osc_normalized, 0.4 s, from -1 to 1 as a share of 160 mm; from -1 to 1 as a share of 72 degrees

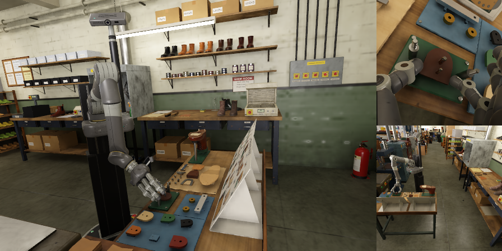R 578 164 850, 57 53 -63, 81 -51 30, 111, tips 0 -40 175, 30 95 176, 0 95 176, -30 31 174. Base. Camera 1471 -146 1367, -86 46 -21, 49 87 -7

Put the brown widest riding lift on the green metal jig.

[0.002, -0.003, 0.003, -0.001, 0.002, -0.004, -0.46, 0.000, -0.044, 0.008, 0.000, 0.000, 0.000, 0.000, 0.000, 0.000, 0.000, 0.049, 0.005, 0.000, 0.000, 0.000]
